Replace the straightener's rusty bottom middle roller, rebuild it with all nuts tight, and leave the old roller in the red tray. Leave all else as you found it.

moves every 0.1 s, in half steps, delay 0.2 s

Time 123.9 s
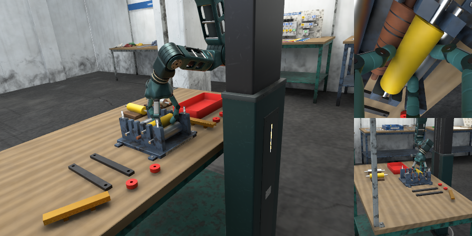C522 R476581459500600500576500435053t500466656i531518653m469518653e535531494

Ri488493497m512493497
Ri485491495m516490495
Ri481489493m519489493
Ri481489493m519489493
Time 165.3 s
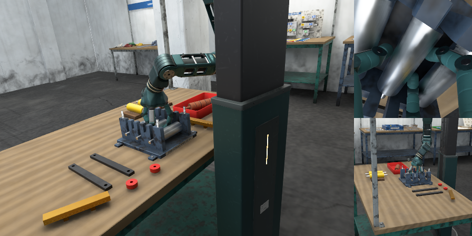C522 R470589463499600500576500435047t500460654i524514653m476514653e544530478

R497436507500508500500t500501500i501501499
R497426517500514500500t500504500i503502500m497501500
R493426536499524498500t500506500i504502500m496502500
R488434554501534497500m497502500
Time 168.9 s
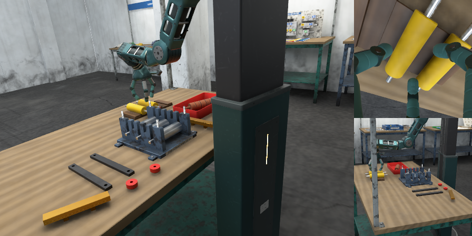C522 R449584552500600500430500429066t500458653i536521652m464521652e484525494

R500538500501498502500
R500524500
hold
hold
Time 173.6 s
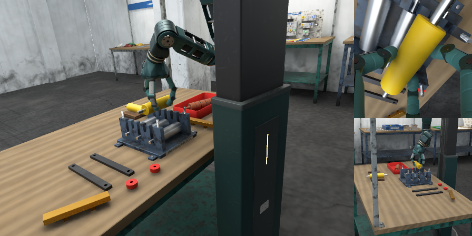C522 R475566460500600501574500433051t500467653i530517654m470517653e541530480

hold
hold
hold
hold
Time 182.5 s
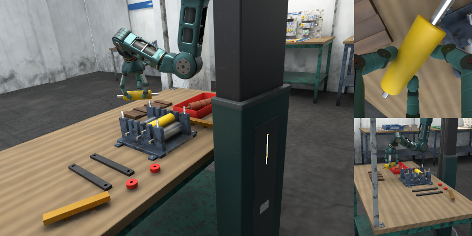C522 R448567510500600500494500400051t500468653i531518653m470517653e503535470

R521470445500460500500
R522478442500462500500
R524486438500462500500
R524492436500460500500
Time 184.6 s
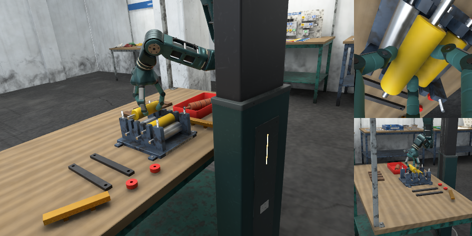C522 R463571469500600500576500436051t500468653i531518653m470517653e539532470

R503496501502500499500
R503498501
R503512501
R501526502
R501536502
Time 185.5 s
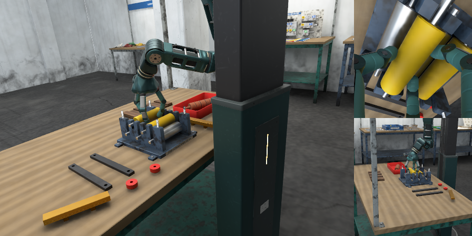C522 R463579469501600500576500435051t500468653i531518653m470517653e540532471

R500500500
Ri494497499m505497499
R500498500i491495497m507496498
R500502500t500525490i492495498
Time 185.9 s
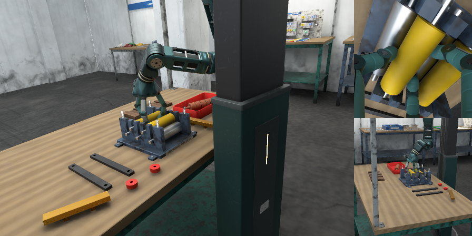C522 R464582469501600500576500436051t500468653i531518653m470517653e541531471

Rt500508497i497498499m503498499
R498502501t500499500i499500500m501500500
R497502502t500499500i501500500m499500500
Rt500499500i502501500m498501500
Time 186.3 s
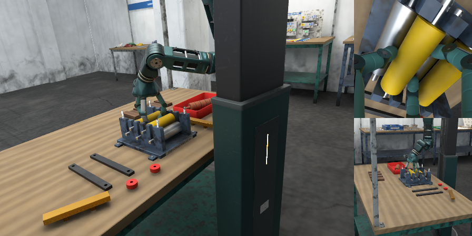C522 R463582469501600500576500436053t500467653i531518653m469518653e541531471

R496500505t500499500i502501500m498501500
R496494505t500495500i505503500m495503500
R497474502t500493499i506504499m494504499
R500452500t500495499
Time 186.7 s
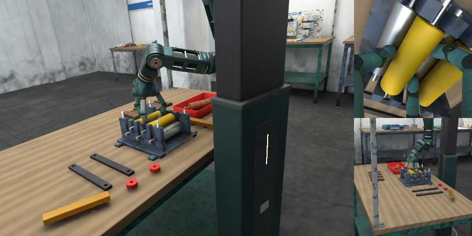C522 R463582469501600500576499436056t500464653i532519653m468518653e541532470

R503442498t500499499i502501499
R503446498i499499500m501500500
R503466498i498499500m502499500
Ri498499500
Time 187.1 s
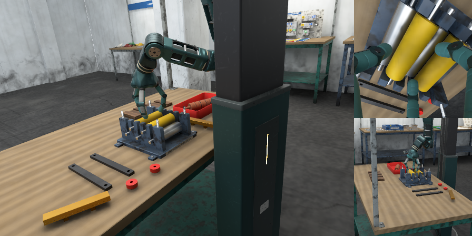C522 R463572469500600500576500436068t500459652i537522652m463522652e540532470

R500500500
hold
hold
hold
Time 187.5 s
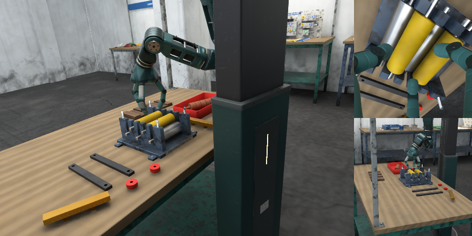C522 R464569469500600500576500436065t500459652i536521652m464521652e538532470

Rt500498501i501501501m499501501
Rt500488503i510506503m490506503
Rt500474503i524514503m476514503
Rt500466501i532519500m468519500
Rt500471498i528516497m472516497
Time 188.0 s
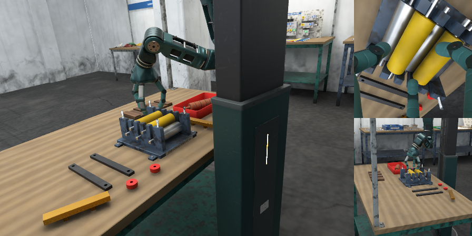C522 R464569469500600500576500436077t500453654i541524654m459523654e538532470

Rt500481497
Rt500489497
hold
hold
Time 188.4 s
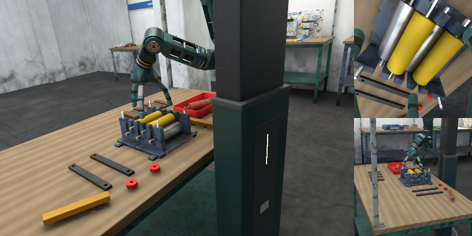C522 R464569469500600500576500436147t500419653i571541653m429541653e538532470

Rt500501500
R487496492498496501500t500512500i495497500m505497500
R467492476498490501500t500514500i491495500m510494500
R443488458500484500500t500512500i490494500m510494500
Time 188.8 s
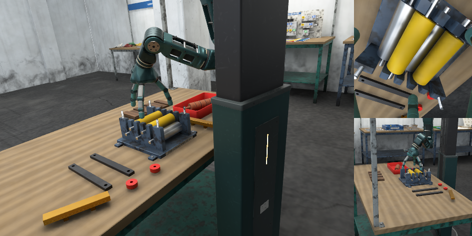C522 R463569468500600500577500436148t500418653i572541653m428541653e538533470

R423486446500476500500t500507500i491495500m510494500
R410484437500470500500t500505500i491495500m510494500
R405486433500468500500t500504500i491495500m510494500
R407488432500466500500t500505500i491495500m510494500
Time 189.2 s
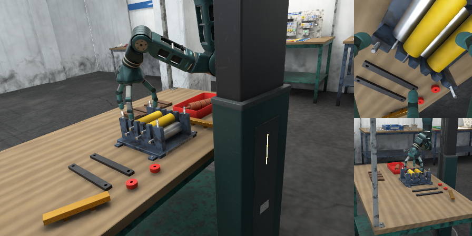C522 R451567460500600500585500447122t500431653i561535653m440535653e526535469

R410490433500464500500t500506500i491495500m510494500
R410490433498464501500t500508500i490494500m510494500
R408490434498466501500t500508500i490494500m510494500
R408488434498466501500t500508500i490494500m510494497
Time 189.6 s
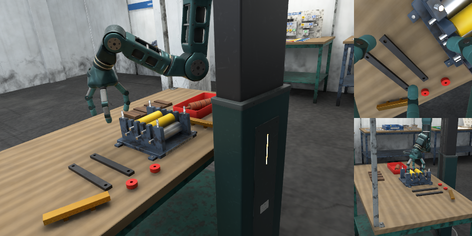C522 R432564446501600501595499470101t500437653i550529653m452528653e506535462

R408488434498468501500t500508500i490494495m510494492
R418490442499474503500t500508500i490494491m510494488
R435492452499480503500t500509500i490494486m504497493
R458496470498488501500t500512494i496498493m504498493
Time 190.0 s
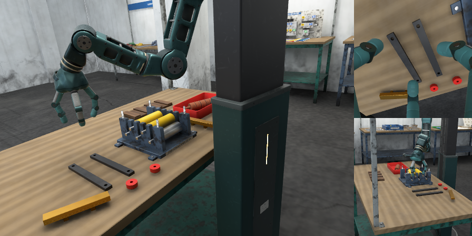C522 R410562431501600501600499495071t500448653i536521649m467519646e484529453

R482498488t500512490i496498493m502499495
Rt500512487
Rt500508496i494497496m504497498
Rt500510500i487492493m513492494
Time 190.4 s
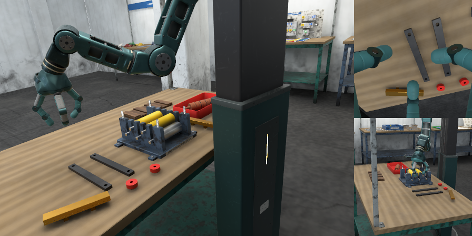C522 R405561426501600500600499500054t500461646i530517639m471517639e479526450

R500500500t500498502i501500500m500500501
Rt500499495m497502501
hold
R500500500
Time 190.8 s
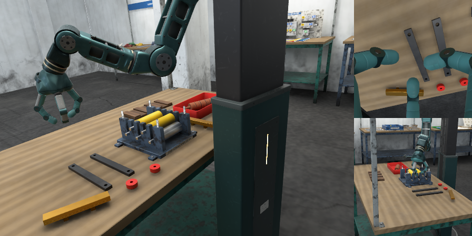C522 R405561427500600500600500500040t500468643i523513635m477513636e480527450

hold
hold
B499500497
B497500487
B495500472
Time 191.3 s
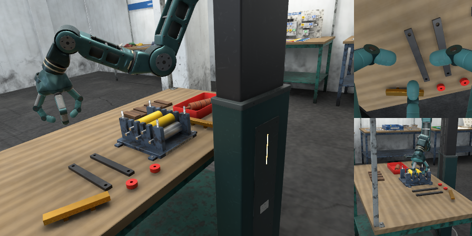C522 R405562426500600500600500500049t500467638i529517637m472516638e480527450

R501500502 B492500457
B489501445
B487501435
B486501428
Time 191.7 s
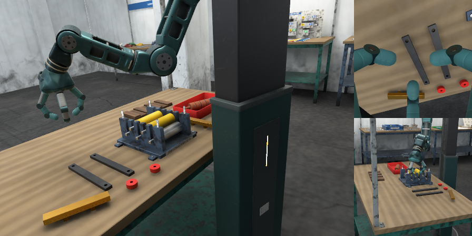C522 R404562433500600500600500493049t500467638i529517637m472516638e481527452

R500500500 B485501424
B484501423
B485501424
B486501429
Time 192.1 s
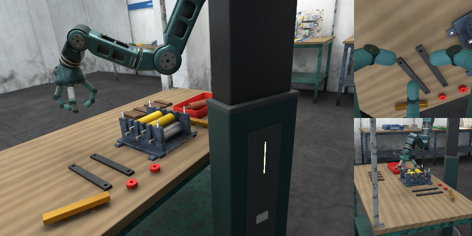C522 R408562457500600500596500470049t500467638i529517637m472516638e487527458

B487501437
B489501448
B492500460
B495500474
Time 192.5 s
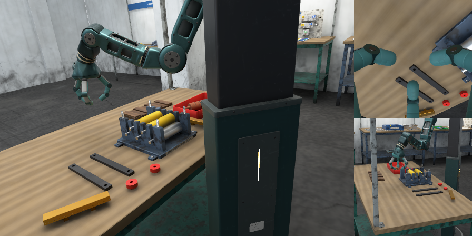C522 R414562473500600500589500454049t500467638i529517637m472516638e491527460

R499500498 B497500488
B496500504
B489500520
B479500536
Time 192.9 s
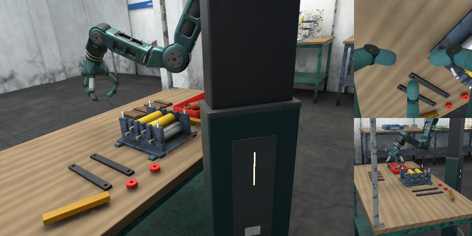C522 R418562481500600500584500446049t500467638i529517637m472516638e493527460

R499498491 B469499550
B462498562
B456497570
R501500494 B453497574
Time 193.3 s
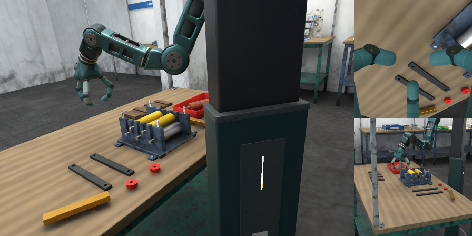C522 R414562459500600499590499456049t500467638i529517637m472516638e492526444

B452497576
B453497575
B456497571
B461497564
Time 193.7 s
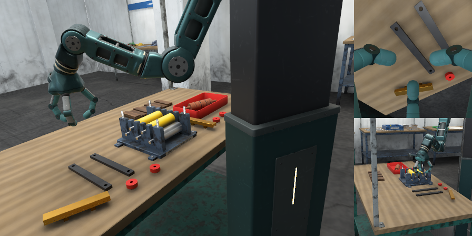C522 R415562418500600500596500473049t500467638i529517637m472516638e494526422

B467498552
R499500506 B475499538
B485499523
R498500508
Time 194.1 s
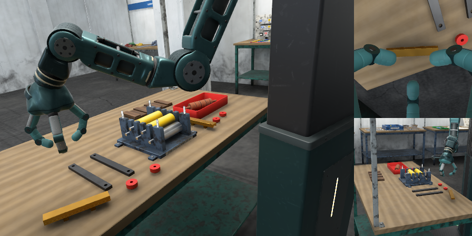C522 R424562379500600500600500492049t500467638i529517637m471516638e500526398

R497500509
hold
hold
hold
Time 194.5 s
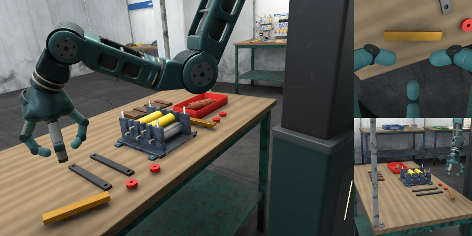C522 R427562372500600500600500496049t500467638i529517637m471516638e502526394

hold
R502500499
hold
hold
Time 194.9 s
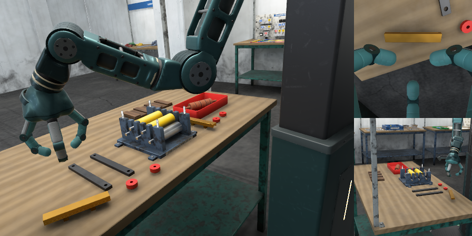C522 R427562372500600500600500496049t500467638i529517637m471516638e502526394

hold
R500502500
R502518499
R502538499
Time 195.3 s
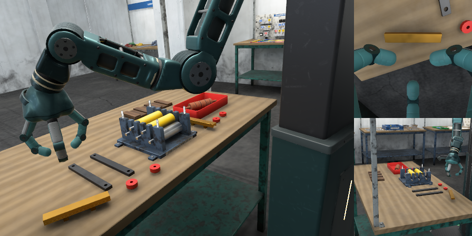C522 R426562373500600500600500496049t500467638i529517637m471516638e502527394

R501564502
R499582503
R499592503
R500588500
